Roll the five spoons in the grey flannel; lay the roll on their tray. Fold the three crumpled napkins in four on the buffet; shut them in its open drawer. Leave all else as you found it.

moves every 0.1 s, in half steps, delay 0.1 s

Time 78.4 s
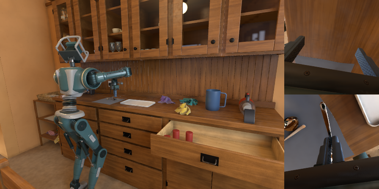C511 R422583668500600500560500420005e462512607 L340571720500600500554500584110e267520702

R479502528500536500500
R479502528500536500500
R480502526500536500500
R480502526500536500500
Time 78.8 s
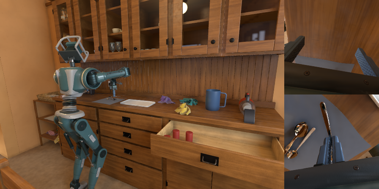C511 R417583674500600500537500407005e458513613 L340571720500600500554500584110e267520702

R479502528500536500500
R479502528500534500500
R480502526502534501500
R480502526502536501500
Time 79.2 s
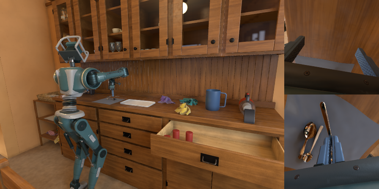C511 R413584680500600499511499401005e454513619 L340571720500600500554500584110e267520702

R482502527500536500500
R479502528500534500500
R479502528500534500500
R480502526501536498500
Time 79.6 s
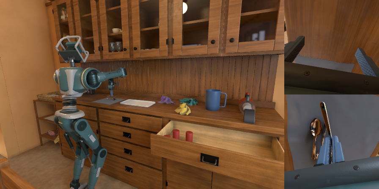C511 R409584686500600500484500401005e449514624 L340571720500600500554500584110e267520702

R480502526501536498500
R480502526500534500500
R481502524502532501500
R485504521502526501500
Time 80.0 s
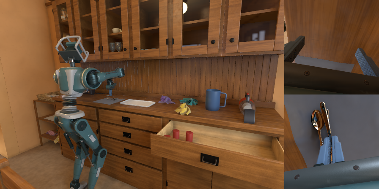C511 R404585692501600500458500409005e443515630 L340571720500600500554500584110e267520702

R490512515500516500500
R496520507
R498518504
R499514502
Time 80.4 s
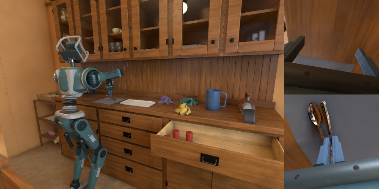C511 R402587695501600500446500416005e440517632 L340571720500600500554500584110e267520702

R499508502500500500500
hold
hold
hold
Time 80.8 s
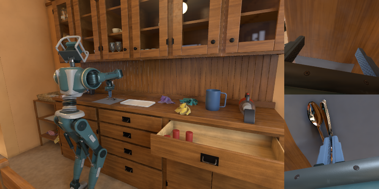C511 R402589696500600500446500416005e439518633 L340571720500600500554500584110e267520702

R501502498
R501504498
R501508498
R501510498
R501512498
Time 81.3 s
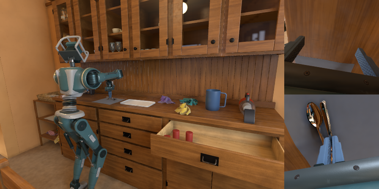C511 R402590695500600500446500416005e439518632 L340571720500600500554500584110e267520702

R501510498
R503510499
R503508499
R500506500
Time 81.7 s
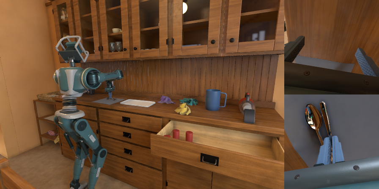C511 R403593695501600500446500416005e440519632 L340571720500600500554500584110e267520702

R498504499
R500506500
R500506500
R500506500
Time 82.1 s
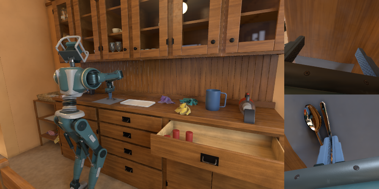C511 R403594695500600500446500416005e440520632 L340571720500600500554500584110e267520702

R500506500
R500506500
R500500500
hold
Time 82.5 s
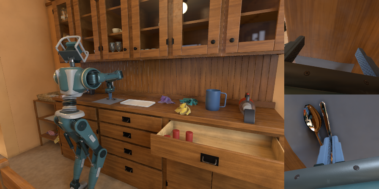C511 R403595695500600500446500416005e440521632 L340571720501600500554500584110e267520702

hold
hold
hold
hold
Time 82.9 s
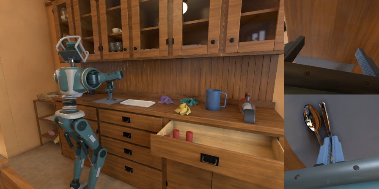C511 R403595695500600500446500416005e440520632 L340571720500600500554500584110e267520702

R500500500500500500510
R500500500500500500508
hold
hold
hold
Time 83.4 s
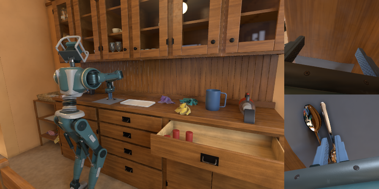C511 R403595695500600500446500416015e440520632 L340571720500600500554500584110e267520702

hold
hold
R498498499
hold
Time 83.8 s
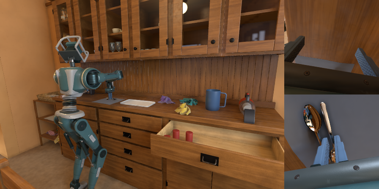C511 R402595695500600500446500416013e440520632 L340571720500600500554500584110e267520702

R500500500
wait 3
R500494500 L504502500500500500460
R500488500 L511506501500500500460
R500480500 L521510502500500500460
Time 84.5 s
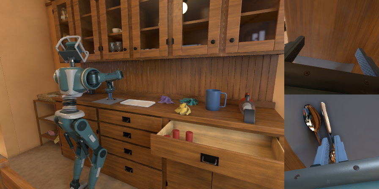C511 R402594695500600500446500416013e440520632 L340571720501600500554500584107e267520703

R501472498500500500513 L530514504500500500460
R501468498 L534514504500500500460
R504472500 L535514502500500500460
R513484502 L538512501500500500460
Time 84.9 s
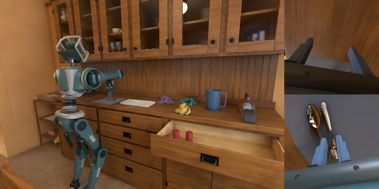C511 R403589695501600500446500416023e440517632 L346574721500600500554500584071e272521705

R521494506500502500500 L545512500500500500464
R528498507 L556514499
R534500508 L565516499500502500500
R538500510500502500500 L574516499
